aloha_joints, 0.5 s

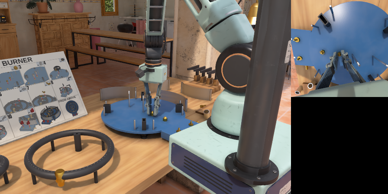R joints -12 36 -29 115 28 36 25, 460 -93 65, 0 0 -100, 88 48 0, 14. Torso joints 379. Base. Camera -263 520 462, 73 -59 -34, -62 -78 0
[-0.202, 0.624, -0.506, 2.004, 0.497, 0.634, 0.435, 0.10, 0.379, 0.000, 0.000, 0.000]

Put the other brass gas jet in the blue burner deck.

[-0.421, 0.725, -0.786, 2.004, 0.761, 0.734, 1.377, 0.00, 0.379, 0.000, 0.000, 0.000]
